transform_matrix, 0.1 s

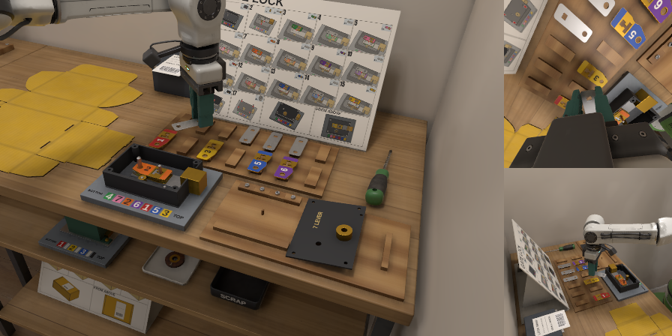R 792 82 942, 1 0 -100, -61 -79 -1, 25. Base. Camera 155 -299 1368, 74 31 -60, 41 -91 4
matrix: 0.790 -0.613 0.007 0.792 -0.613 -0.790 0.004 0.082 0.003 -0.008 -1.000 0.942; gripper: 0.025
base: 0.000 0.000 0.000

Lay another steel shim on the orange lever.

matrix: 0.511 -0.860 0.000 0.735 -0.860 -0.511 0.004 0.087 -0.003 -0.002 -1.000 0.942; gripper: 0.000
